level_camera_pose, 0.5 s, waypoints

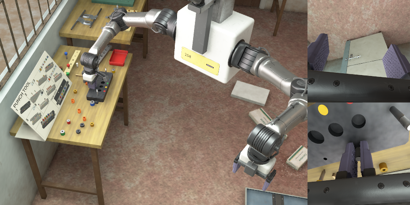R -304 1386 1548, 0 100 0, -33 0 -94, 9. L 331 993 695, 0 100 0, 78 0 -62, 94. Base. Camera 1428, 2 70 72, 100 -2 0
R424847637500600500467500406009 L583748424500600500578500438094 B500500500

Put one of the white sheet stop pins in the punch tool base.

R424847637500600500467500406024
